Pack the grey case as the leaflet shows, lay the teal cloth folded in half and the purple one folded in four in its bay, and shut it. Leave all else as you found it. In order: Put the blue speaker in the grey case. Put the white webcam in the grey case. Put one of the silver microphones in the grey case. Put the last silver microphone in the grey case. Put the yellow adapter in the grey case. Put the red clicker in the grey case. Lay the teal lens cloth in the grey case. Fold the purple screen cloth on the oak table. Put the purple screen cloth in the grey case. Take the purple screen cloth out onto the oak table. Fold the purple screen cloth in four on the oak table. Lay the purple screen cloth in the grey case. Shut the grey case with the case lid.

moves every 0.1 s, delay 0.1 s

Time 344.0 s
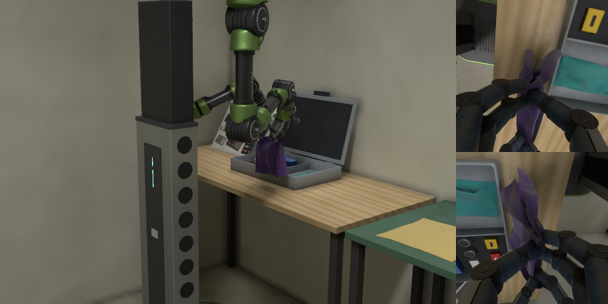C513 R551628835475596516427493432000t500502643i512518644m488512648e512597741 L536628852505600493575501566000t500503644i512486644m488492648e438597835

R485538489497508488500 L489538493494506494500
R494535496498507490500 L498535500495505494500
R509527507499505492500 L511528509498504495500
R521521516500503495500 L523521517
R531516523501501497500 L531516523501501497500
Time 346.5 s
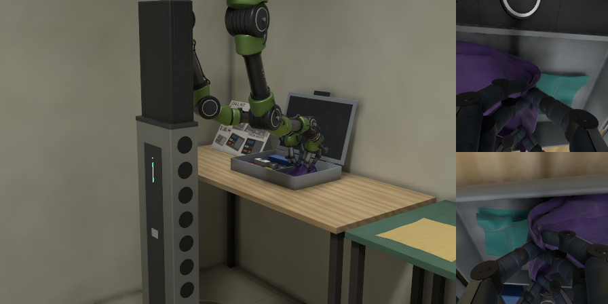C513 R596665870497597526421514440000t500502643i512518644m488512648e535591776 L583665887522597496578484560000t500503644i512486644m488492648e478592848

R510520507 L510520507501500498500
R509520507 L509520507501500498500
R509518506501501499500 L508518506
R506512504 L505512504501500499500
hold
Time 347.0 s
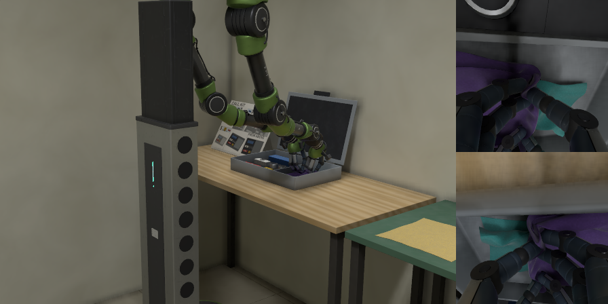C513 R600673873499596527421516440000t500502643i512518644m488512648e540588783 L587673890524597497578482560000t500503644i512486644m488492648e485589851

R500501500501500500500
hold
hold
hold
hold
hold
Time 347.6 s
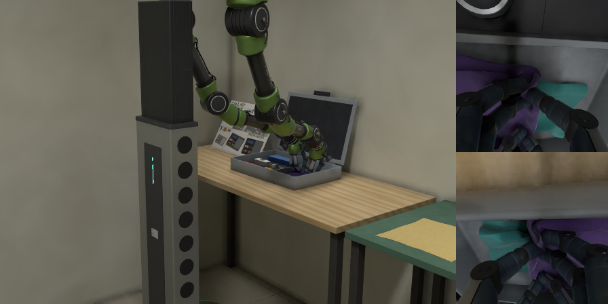C513 R600674873499596528421516441000t500502643i512518644m488512648e541587783 L587674890525597498578482560000t500503644i512486644m488492648e486589851

hold
R499499499t500519487i500490496m500476488 Lt500479486i500509496m500524487
R499498499t500503496i500497499m500489494 L499498500t500494494i500502499m500510494
R500497499t500480502i500507502m500508498 L499497500t500516500i500491502m500489498
R500494499t500474503i500511503m500515499 L499494500t500525502i500485503m500480499
R499486500t500470503i500512503m500520500 L499486499t500529503i500485503m500476500
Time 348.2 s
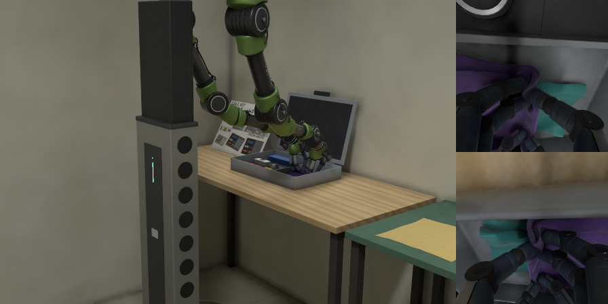C513 R601673873499596528421516441014t500488644i512522646m488516646e541588782 L587673890524597498578482560015t500515644i512480645m488486646e485589851

R499476500i500507501m500514500 L499476499t500517502m500484501
R498463499t500491500m500506500 L499463499t500506500i500497500m500494500
R498452499 L500452499
R499445499 L500445499
R499445499 L499445499
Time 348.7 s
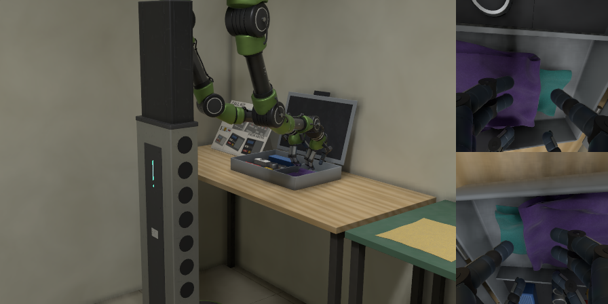C513 R600658873499596528421516441042t500470646i512529647m488529646e537590778 L587658890525597498578481560042t500530645i512471646m488471647e480591849

R499452500 L499452499
R499463500 L499463499
R499477500 L499477499
hold
hold
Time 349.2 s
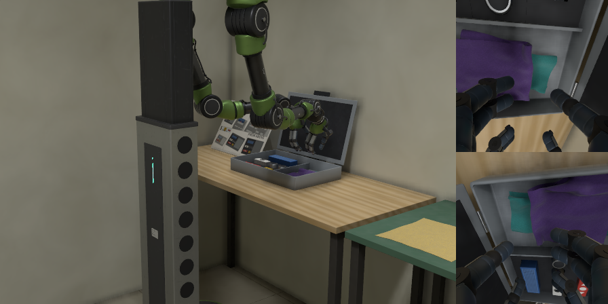C513 R600644873499596528421516441042t500470646i512529647m488529647e536591777 L587644890525597498578481560042t500530645i512471646m488471647e479592848

R499498499
hold
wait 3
L500498500
hold
hold
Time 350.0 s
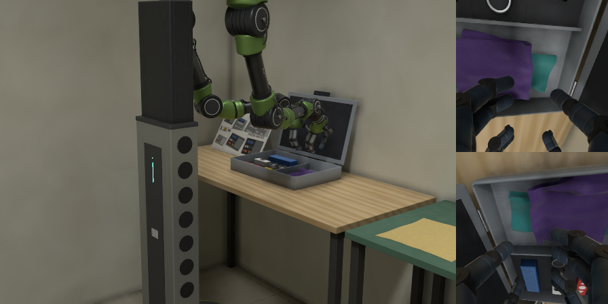C513 R600644873499596528421516441042t500470646i512529647m488529647e536591777 L587644890525597498578482560042t500530645i512471646m488471646e479592848

L499499500
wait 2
R501511500498499500500 L501511500500500502500
R503523501496500501500 L503523501499500503500
R505538502494500501500 L505538502497500506500
R506547502493500502500 L506546503497500507500
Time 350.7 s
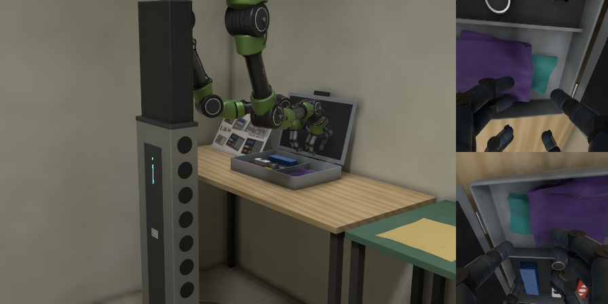C513 R601648873498597525421514440042t500470646i512529647m488529647e538589779 L588648890522597497578484560042t500530645i512471646m488471647e482590850

R505547502493500501500 L505546503497500506500
R503542501494500501500 L504541502498500505500
R501534500 L502533501
R500527500498500500500 L500527500
R500523499 L499523500
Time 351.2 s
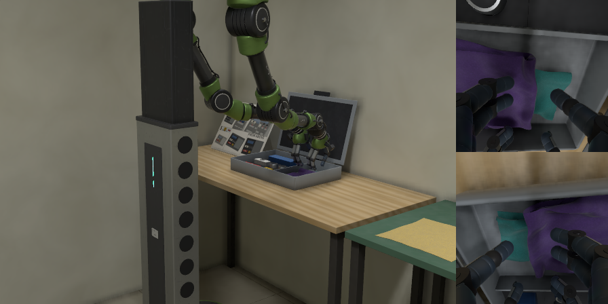C513 R603666874496598517421508439042t500470646i512529647m488529647e543585787 L590666892514599494579492560042t500530645i512471646m488471647e491586853

R500519500 L500519500500499500500
R500513499 L499513500
hold
L499502499500500500500
hold
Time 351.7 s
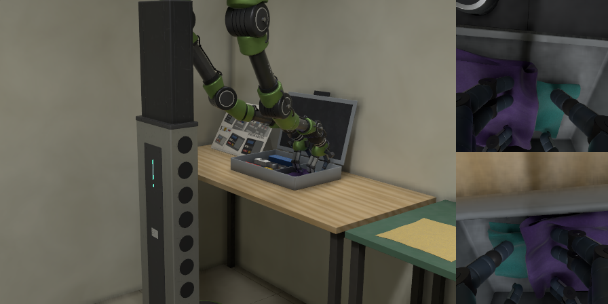C513 R603673874496599516421507439042t500470646i512529647m488529647e545583790 L590673892514599494579493561042t500530645i512471646m488471647e494584855

hold
hold
R499499500
Rt500504500i500496500m500496500 Lt500496500i500504500m500504500
R499499500503500496500t500508500i500493500m500493500 L499499499503500496500t500493500i500506500m500507500
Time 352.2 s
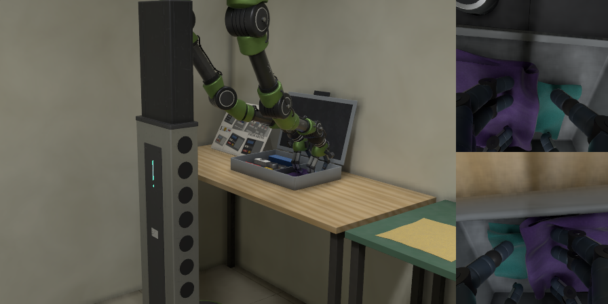C513 R603673874496599517421507439042t500470646i512529647m488529647e545583790 L590673892514599493579493561042t500530645i512471646m488471647e494584855

R499499499506500493500t500507498i500494499m500495499 L499498499506500493500t500493499i500505499m500505499
R499499498507500491500t500503500i500497500m500498500 L499498499507500491500t500498500i500502500m500502500
R500498500507500492500t500504500i500495500m500496500 L501498500506500491500t500496500i500504500m500504500
R503498502504500494500 L503499502504500494500
R506499505m500496500 L506500505i500504500m500504500
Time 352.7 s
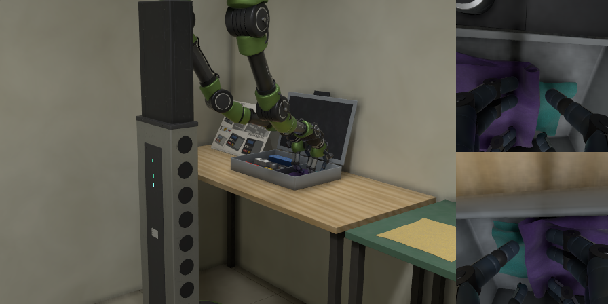C513 R604672874505597524422519440027t500478645i512522647m488523646e542586786 L590672892523597500578481560028t500523645i512478646m488478646e489587852

R509500507t500509497i500493498m500493498 L509500507t500493498i500505499m500506499
R510500508t500501500i500499500m500498500 L510500508t500484494i500512496m500513496
R509500507t500503499i500497499m500498499 L509500507t500497500i500502500m500502500
R508500506t500496502i500502501m500502501 L507500506t500505502i500497501m500497501
R506499504 L506499505
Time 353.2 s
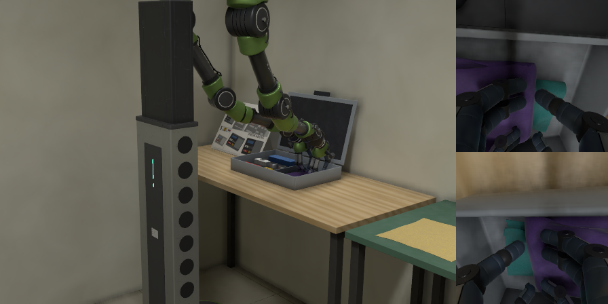C513 R607673878507597524423521440018t500483644i512518646m488518646e546582791 L594673895525597501577479560009t500513643i512486645m488486645e495583855

R504499502 L504499503i500497501m500496501
Lt500502501
R501499500
hold
hold
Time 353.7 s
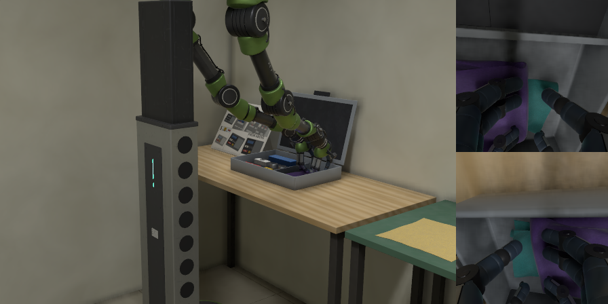C513 R609673879507597524423521440022t500480646i512519647m488519646e547580793 L596673896525597501577479560022t500520646i512481646m488481646e497582856

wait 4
R499498499
hold
hold
hold
R498490498 L498490499
R497480497501500500500 L497480498
R493468494501500501500 L493468495
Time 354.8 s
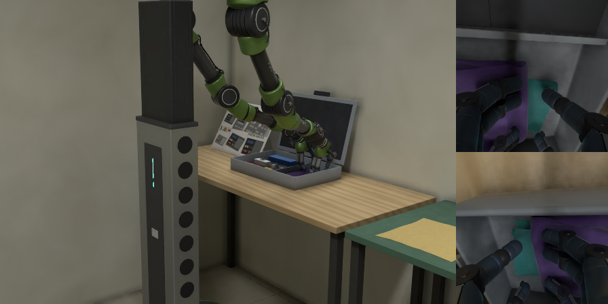C513 R609671879507597525423521440022t500480646i512519647m488519646e546582791 L596671896525597502577479560022t500520646i512481646m488481646e495583855

R489460491502500502500 L489460491
R485454487502499503500 L484455487499501500500
R482451484502498504500 L481451485498501501500
R481450483502498504500 L480450484
R481452484502499504500 L480451485498500501500
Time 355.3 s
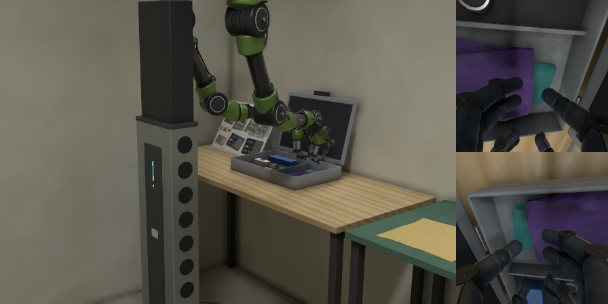C513 R603653874503596527422520440022t500480646i512519647m488519646e538590778 L590653891525597500578480560022t500520646i512481646m488481646e482590849

R483459486502499504500 L483459487498500501500
R487468489 L487468490
R492480493501499502500 L492480494
hold
hold
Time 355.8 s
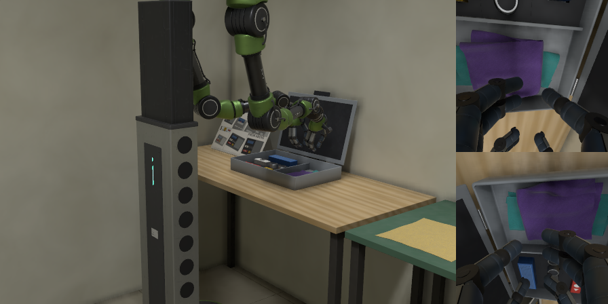C513 R599641870499596529422518440022t500480646i512519647m488519646e534592773 L585641888524597499578482560022t500520646i512481646m488481646e477592847

hold
hold
R493493490498501500500 L499495505498492498500t500509500i500491500m500491500
R487485478496503501500 L500489511497482496500t500517500i500483500m500483500
R478475463494504501500 L502480521495467492500
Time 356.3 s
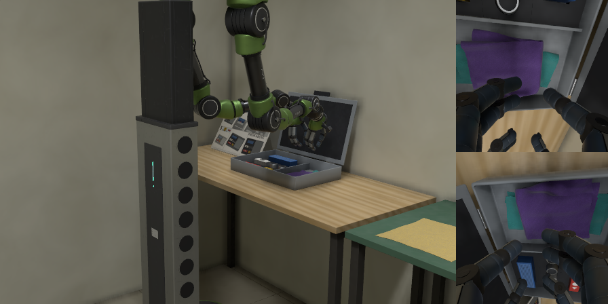C513 R597639867499596528422517440022t500480646i512519647m488519646e532593771 L585639889525597499573482566036t500528646i512474646m488474646e477592847

R472466452492505501500 L503473528493455489500i500490500m500490500
R468461444490506500500 L504468534492446486500
R466458440489507501500 L504465538491442485500
R465458438489507501500 L504464541489440483500
R465458438489507501500 L502464542487440482500
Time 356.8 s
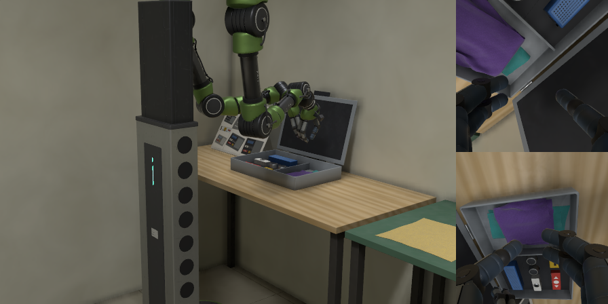C513 R585624845501599516416509446022t500480646i512519647m488519646e523596759 L587627903540591510507486599055t500537646i512465646m488465646e483590849

R465458439488507501500 L498464542485441479500
R466460442488507501500 L496464542483443477500
R471466451490506501500 L494465542481444475500
R478474462492504501500 L495464542480446473500
R487484477495503501500 L498465542478448472500
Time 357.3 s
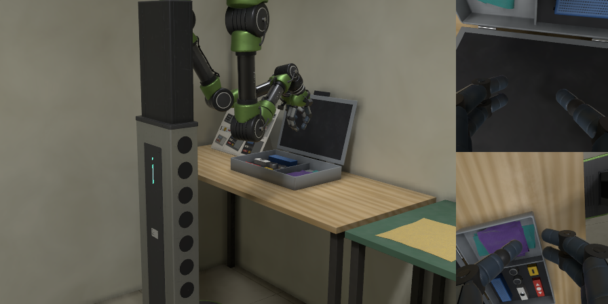C513 R573609823501600502412502453022t500480646i512519647m488519646e517597750 L586613921554580527433520572055t500537646i512465646m488464646e492584857

R493492489 L502465541476450470500
L508465540474452468500
L512465539473454466500
L514466537473457465500
L514468534474460466500
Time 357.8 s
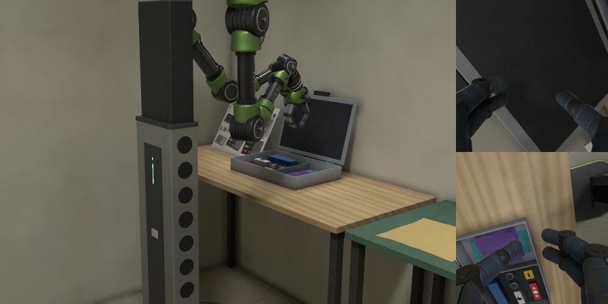C513 R571607820500600500411500454022t500480646i512519647m488519646e517597750 L591598938564565542428569503055t500537646i512465646m488464646e499577869

L512473527479467472500
L509479520484476479500
L505487512491486487500
hold
hold
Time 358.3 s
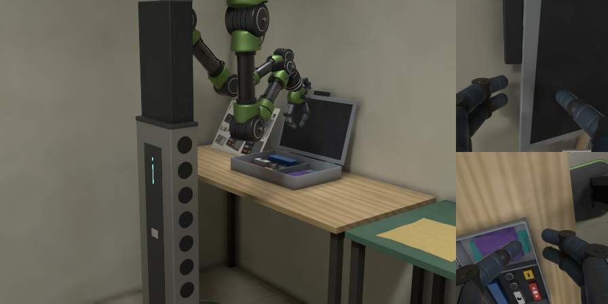C513 R571607820500600500411500454022t500480646i512519647m488519646e517597750 L594591946566556550455583467055t500537646i512465646m488464646e500573875

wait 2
L499499499500500500500
L501502500
L504507503
L508511505
L510513507
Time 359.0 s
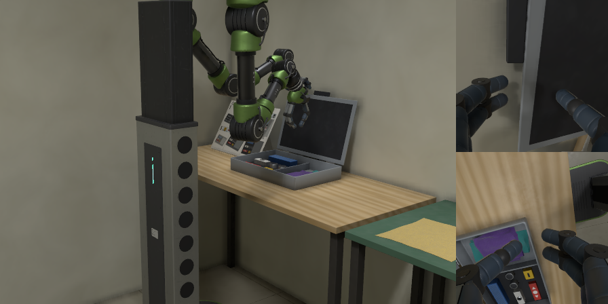C513 R571607820500600500411500454022t500480646i512519647m488519646e517597750 L595592947566556551456583466055t500537646i512465646m488464646e501572875

L509513506
L506513504
L502511502
L500510501
L499508500
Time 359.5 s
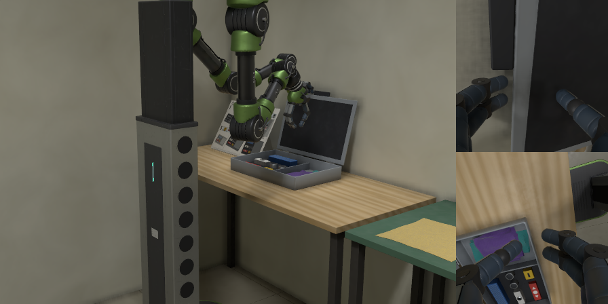C513 R571607820500600500411500454022t500480646i512519647m488519646e517597750 L599597949566556551456583466055t500537646i512465646m488464646e502570876

hold
hold
hold
hold
L493500494m500502500
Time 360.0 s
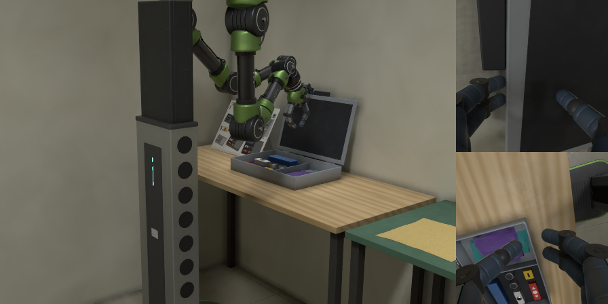C513 R571607820500600500411500454022t500480646i512519647m488519646e517597750 L598599950566555551456583466057t500537646i512462646m488462647e502571876

L487499489i500502500
L480497484i500503500m500503500
L475496480i500504500m500504500
L470496477i500505500m500505500
L466497474i500506500m500506500
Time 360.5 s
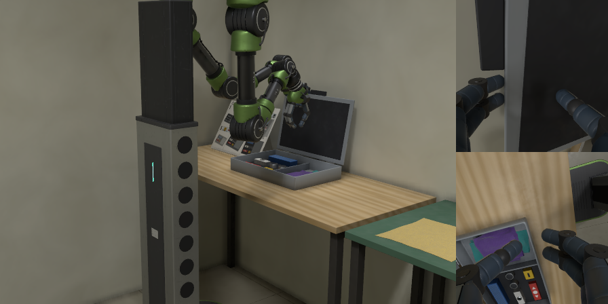C513 R571607820500600500411500454022t500480646i512519647m488519646e517597750 L591597944566555551456583466059t500537646i512461647m488461647e496577872

L464498472i500507500
L463499472m500507500
L464499471i500507500m500507499
L465497469i500507500m500507499
L466497466
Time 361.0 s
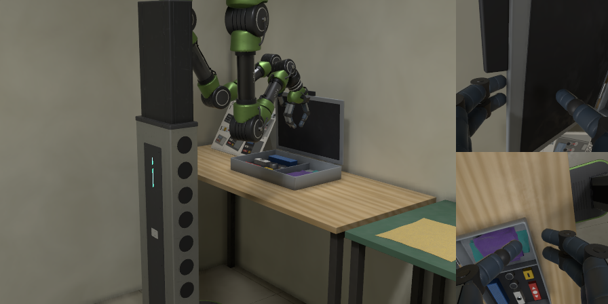C513 R571607820500600500411500454022t500480646i512519647m488519646e517597750 L577596933566556551456583466053t500537646i512466647m488467646e485586863

L467497462i500499500m500499500
L468503458i500497500m500497501
L469510454500500499500i500496500m500496501
L470516452501500498500
L471522451502500498500
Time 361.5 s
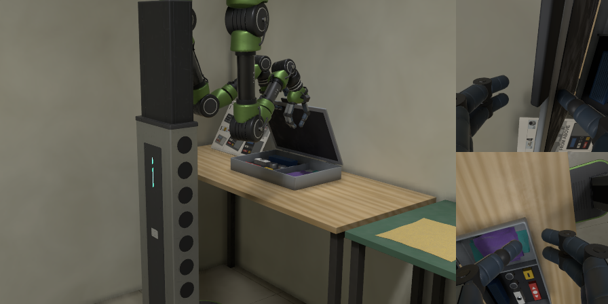C513 R571607820500600500411500454022t500480646i512519647m488519646e517597750 L564598916566555551456583466056t500537646i512465647m488465647e471593851

L473527451502500498500
L475531452
L475535454
L475537456500500499500
L475540459
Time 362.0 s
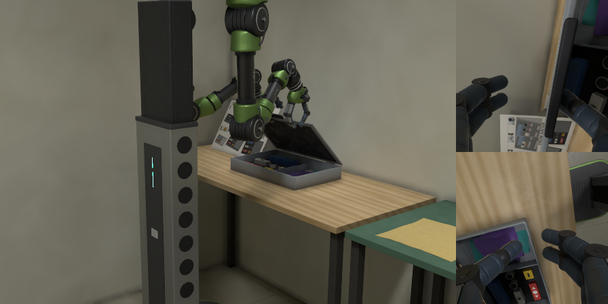C513 R571607820500600500411500454022t500480646i512519647m488519646e517597750 L554611896567553552458585468057t500538646i512464647m488464647e451597837

L474542462t500498500
L475546466
L476550470
L479553476
L481554481t500497499
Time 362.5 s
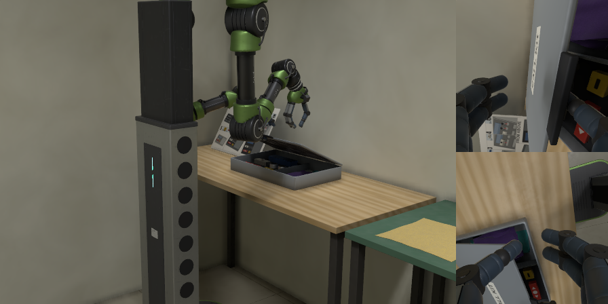C513 R571607820500600500411500454022t500480646i512519647m488519646e517597750 L544631883567553552458585468056t500538646i512464647m488464647e433596831

L484551486
L487546490
L491541493
L493536494
L495528496
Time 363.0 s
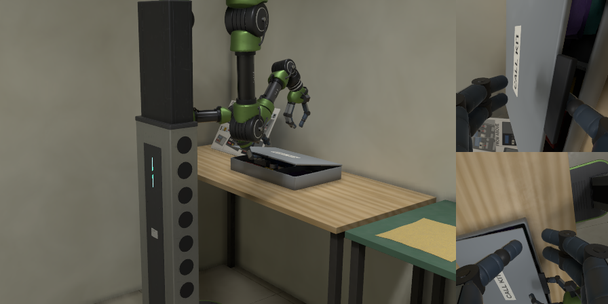C513 R571607820500600500411500454022t500480646i512519647m488519646e517597750 L540650879567553552458585468055t500536645i512464647m488464647e428595830

L496521497t500499500
L497516498
L498513498
L499510499
L499508499t500499500
